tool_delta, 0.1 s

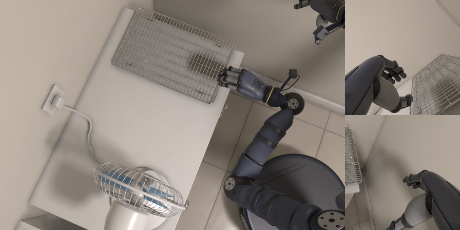R 383 890 455, 0 100 0, -38 0 92, 96, tips 15 -12 123, 21 106 124, 4 106 125, -13 107 122, -28 104 102. L 183 1090 355, -67 69 27, 60 72 -36, 38, tips 15 -21 124, 21 -73 125, 4 -74 125, -12 -74 122, -28 -76 109. Camera 1207, 0 98 21, 100 0 0

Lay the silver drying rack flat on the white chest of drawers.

R500500500 L528532518518500494499t500500500i500500500m500500500r500500500
